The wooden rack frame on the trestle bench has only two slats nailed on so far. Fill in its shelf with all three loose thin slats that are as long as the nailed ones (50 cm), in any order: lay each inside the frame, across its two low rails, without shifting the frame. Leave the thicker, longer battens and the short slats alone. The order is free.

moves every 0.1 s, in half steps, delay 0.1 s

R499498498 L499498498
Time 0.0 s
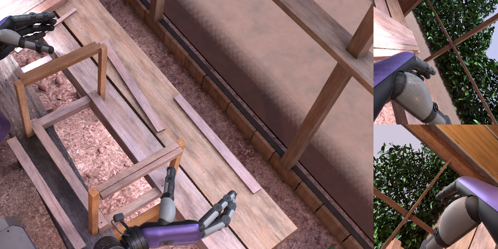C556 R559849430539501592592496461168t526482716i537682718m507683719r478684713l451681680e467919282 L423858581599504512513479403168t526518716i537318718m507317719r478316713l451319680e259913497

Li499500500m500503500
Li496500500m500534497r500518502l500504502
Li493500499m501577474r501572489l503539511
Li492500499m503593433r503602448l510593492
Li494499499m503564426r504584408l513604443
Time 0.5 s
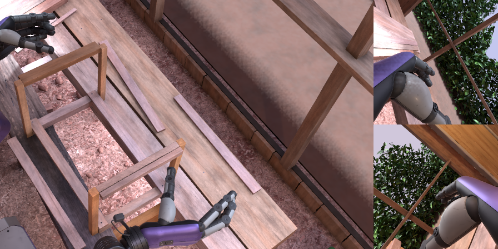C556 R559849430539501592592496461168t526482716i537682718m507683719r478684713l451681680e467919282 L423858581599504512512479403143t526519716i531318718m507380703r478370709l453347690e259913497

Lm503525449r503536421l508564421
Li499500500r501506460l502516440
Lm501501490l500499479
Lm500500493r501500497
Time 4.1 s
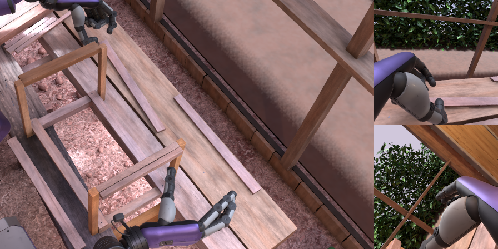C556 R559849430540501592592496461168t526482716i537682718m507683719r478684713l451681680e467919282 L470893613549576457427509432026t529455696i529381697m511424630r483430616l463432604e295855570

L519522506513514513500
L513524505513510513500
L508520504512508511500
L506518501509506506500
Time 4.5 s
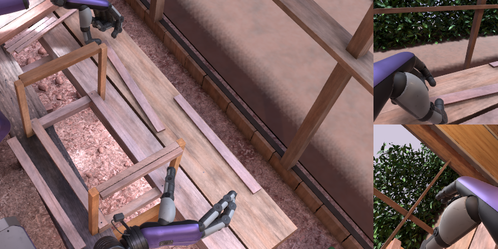C556 R559849430540501592592496460168t526482716i537682718m507683719r478684713l451681680e467919282 L473900615536583458419506442026t529455696i529381697m511424630r483430616l463432604e308855572

L503516501507504503500
L500512500504502502500
L499502498503500501500
hold
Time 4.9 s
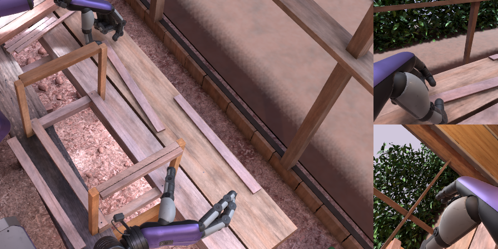C556 R559849430540501592592496461168t526482716i537682718m507683719r478684713l451681680e467919282 L474903615532586460416506446026t529455696i529381697m511424630r483430616l463432604e312855572

hold
hold
hold
hold
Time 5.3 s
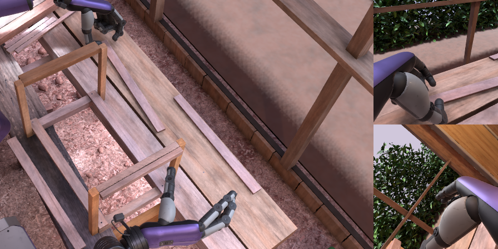C556 R559849430539501592592496461168t526482716i537682718m507683719r478684713l451681680e467919282 L473903615532586461416506445026t529455696i529381697m511424630r483430616l463432604e311855572

L496496498
hold
hold
hold
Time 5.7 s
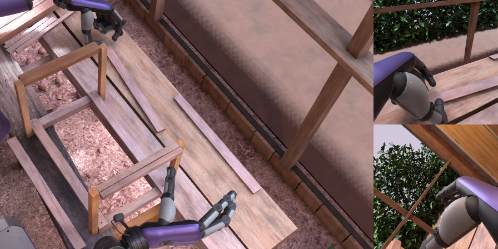C556 R559849430539501592592496461168t526482716i537682718m507683719r478684713l451681680e467919282 L473903615532586461416506445026t529455696i529381697m511424630r483430616l463432604e311855572

hold
L499502498
L497506499
L496510498
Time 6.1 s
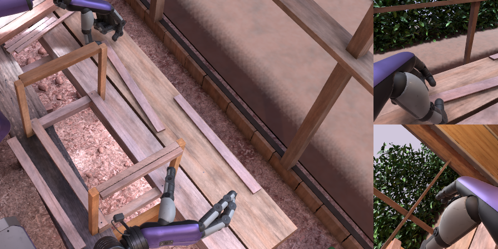C556 R559849430539501592592496461168t526482716i537682718m507683719r478684713l451681680e467919282 L473904615532586461416506445026t529455696i529381697m511424630r483430616l463432604e311855572

L497510499
L497508499
L499508498
L499508498
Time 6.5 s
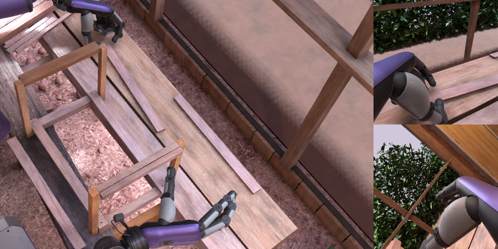C556 R559849430539501592592496461168t526482716i537682718m507683719r478684713l451681680e467919282 L473906615532586461416506446026t529455696i529381697m511424630r483430616l463432604e311856571

L497508499
L497508499
L497510499
L499510498
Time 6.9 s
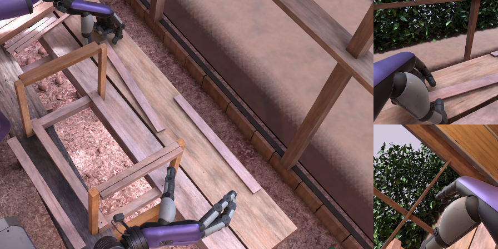C556 R559849430539501592592496461168t526482716i537682718m507683719r478684713l451681680e467919282 L473909615532586461416506446026t529455696i529381697m511424630r483430616l463432604e311857571

L499508498
L497508499
L497508499
L499508498
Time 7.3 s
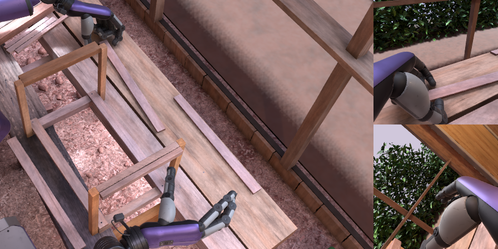C556 R559849430539501592592496461168t526482716i537682718m507683719r478684713l451681680e467919282 L473911615532586461416506445026t529455696i529381697m511424630r483430616l463432604e311858571

L498498497
hold
Lt499501500
hold
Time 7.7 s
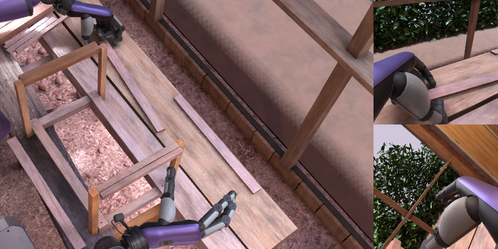C556 R559849430539501592592496461168t526482716i537682718m507683719r478684713l451681680e467919282 L473911615532586461416506445026t529455695i529381697m511424630r483430616l463432604e311858570

hold
hold
Lt500497501i500503501
Lt500495500i500505500
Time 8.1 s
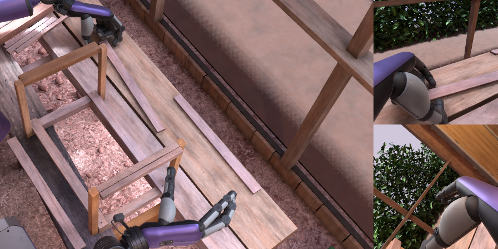C556 R559849430539501592592496461168t526482716i537682718m507683719r478684713l451681680e467919282 L473911615532586461416506445027t529455695i529381697m511424630r483430616l463432604e311858570

hold
Lt500496500i500505500
Lt500495500i501505500
Li501505500
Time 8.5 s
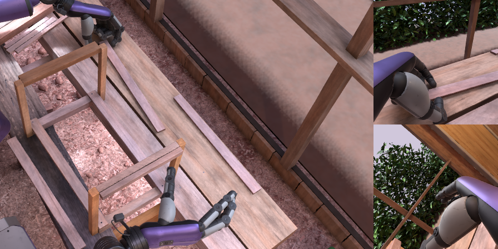C556 R559849430539501592592496461168t526482716i537682718m507683719r478684713l451681680e467919282 L473911615532586461416506445018t529450695i529386698m511424629r483430616l463432604e311858570

Lt500497500i501506500
Lt500501500i500502499
Lt501495498i501507497m500500496r500499496l500500497
Lt501490496i502511494m500501494r500500495l501500495
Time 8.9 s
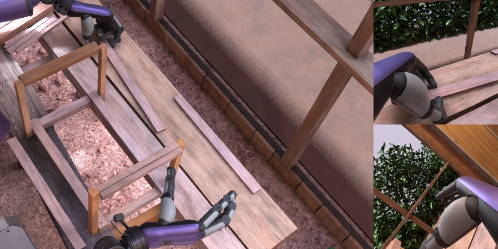C556 R559849430539501592592496461168t526482716i537682718m507683719r478684713l451681680e467919282 L473911615532586461416506445015t530448696i530389698m511424629r483430616l463432604e311858570

Lt501487496i502512495m500501494r500500495l501499495
Lt501486496i502512496m500500494r499500495l501499496
Lt501487496i501510497m500500494r499499495l501499496
Lt501492497i501506498m500500495r500499495l501499496
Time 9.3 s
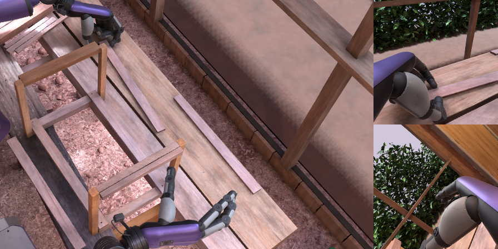C556 R559849430539501592592496461168t526482716i537682718m507683719r478684713l451681680e467919282 L473911615532586461416506445013t530447696i531391697m511424621r483429609l463430598e311858570

Lt501491497i501507498m500500495r500499495l500499496
Lt501490496i501508497m500500495r500499495l500499496
Lt501488496i501510497m500499495r499499495l500499496
Lt501487496i501511496m500499496r499499496l500499496
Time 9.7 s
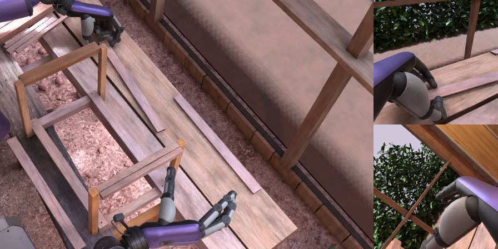C556 R559849430539501592592496461168t526482716i537682718m507683719r478684713l451681680e467919282 L473911615532586461417507445013t529447696i530391697m511424614r483428602l462429593e311858570

Lt502486496m500498497r499498497l500499497
Lt502486495m500498498l500498498
Lr500497499
hold
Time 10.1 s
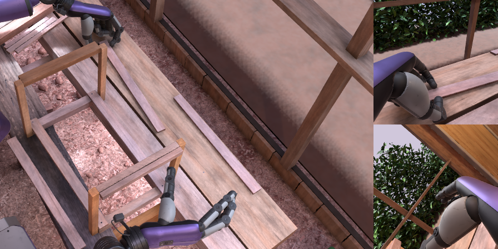C556 R559849430539501592592496461168t526482716i537682718m507683719r478684713l451681680e467919282 L473911615532586461416507446014t529447696i530391697m511422610r482427599l461427589e311858570

hold
L508498494
L520498486
L535496474
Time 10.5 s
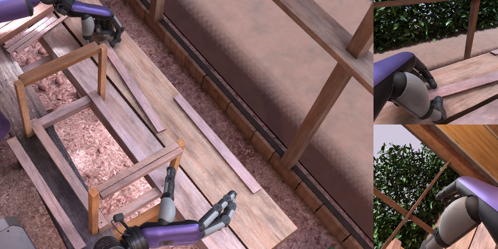C556 R559849430539501592592496461168t526482716i537682718m507683719r478684713l451681680e467919282 L474911615532586461416507445014t529447696i530391697m511422610r483425598l461426589e311858570

L547496463501502502500
L561496454501504502500
L570496450502504499500
L575498447
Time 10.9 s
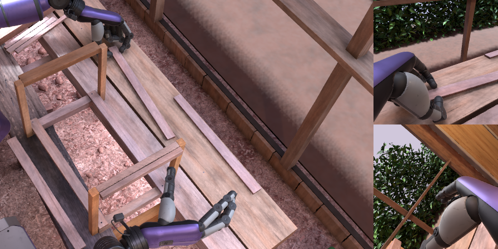C556 R559849430540501592592496460168t526482716i537682718m507683719r478684713l451681680e467919282 L485911607531586459415505447014t530447696i530391697m511422610r483425598l461426589e320860570

L575496444502502499500e585508486
L577496443502502499500e586504485
L576498441502502499500e584508481
L572498439503502498500e579510478
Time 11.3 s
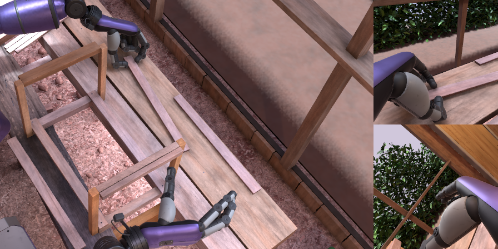C556 R559849430540501592592496460168t526482716i537682718m507683719r478684713l451681680e467919282 L502911595529586458414505450014t530447696i530391697m511422610r483425598l461426589e333860568

L568498437e574512476
L562498438e571510476
L556498440501500497500e565510475
L549498447e559508477
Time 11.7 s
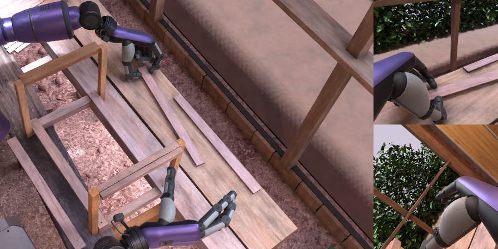C556 R559849430540501592592496461168t526482716i537682718m507683719r478684713l451681680e467919282 L516911582529586459413505451014t530446696i530391698m511422610r483425598l461426589e346861564

L541500453502500499500
L531498460
L525496466
L520500472
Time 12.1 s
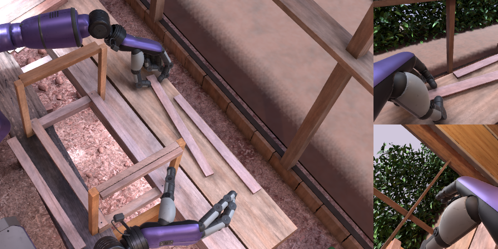C556 R559849430539501592592496461168t526482716i537682718m507683719r478684713l451681680e467919282 L525911573528587459413506451014t530446696i530391697m511422610r483425598l461426589e353862562

L515500480500502500500
L505500489t501488495i501510496r499499499
Lt501489496i502509497m500499499
L498500497t501490496i501507498
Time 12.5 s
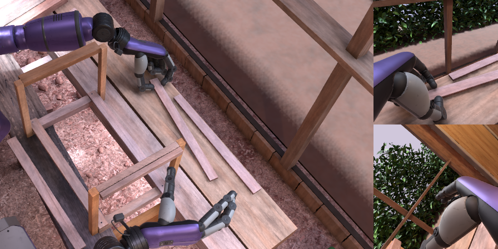C556 R559849430539501592592496461168t526482716i537682718m507683719r478684713l451681680e467919282 L528911570528587459412505452014t530447696i530391697m511421610r482425598l461426589e356862560

Lt501489496i502509497
Lt501491497i501507498
Lt500497499i500502499
Lt500501500i500499500l500500501
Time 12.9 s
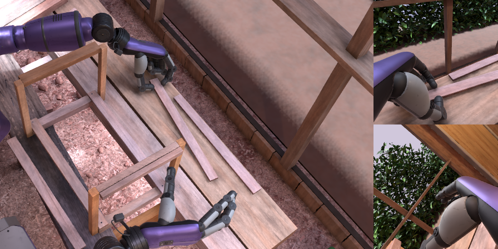C556 R559849430539501592592496461168t526482716i537682718m507683719r478684713l451681680e467919282 L528911570528587459413506452015t530447696i530391697m511421609r482425598l461426589e356862560

Lt500502500i500498500l500500501
Lt500504500i500496500l501500500
Ll501500500
hold
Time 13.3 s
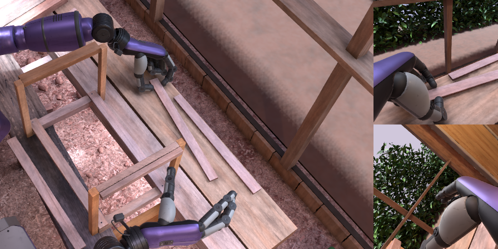C556 R559849430539501592592496461168t526482716i537682718m507683719r478684713l451681680e467919282 L527911569528587459412505452019t530449696i530388697m511421609r482425598l461426589e356862560

Lm500501503r500501502l501501502
Li499499500m500503511r501500506l501504508
Lt499500500i499499501m500504513r501502508l500502506
Lm500502513r501506508l501503508
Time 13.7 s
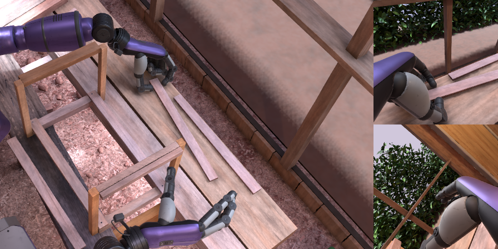C556 R559849430539501592592496461168t526482716i537682718m507683719r478684713l451681680e467919282 L527911569528587459412505452020t530451696i529387697m511423617r483425602l461429594e356862560

Lm500500509r500505507l500500505
Lm500500504r499502508l501500503
L499494498m500499504r499499506l501500503
L499480498r500500503
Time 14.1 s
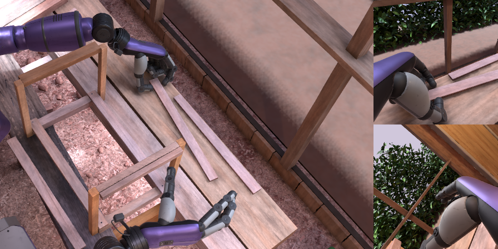C556 R559849430539501592592496461168t526482716i537682718m507683719r478684713l451681680e467919282 L527911569528587458412505452019t529451696i529386698m511425627r483430613l461430600e356862560

L499462498t500503500i500496500r500499502
L501446502t499504500i499495500l501501502
L502440503
L506446505t500502500
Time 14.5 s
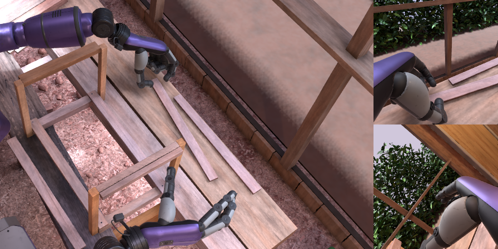C556 R559848430539501592592496461168t526482716i537682718m507683719r478684713l451681680e467919282 L528903570529586459413506452025t529454696i529381698m511424630r483429616l462431603e357860561

L509456506l501501501
L505474504
hold
hold
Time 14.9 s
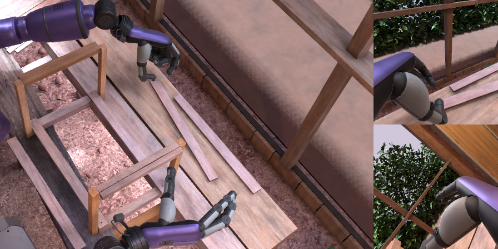C556 R559849430539501592592496461168t526482716i537682718m507683719r478684713l451681680e467919282 L529895571528587459412505452026t529455696i528381698m511424630r483429616l463432604e360856562

hold
Le518494495
Le515478504
L499496498e512462511
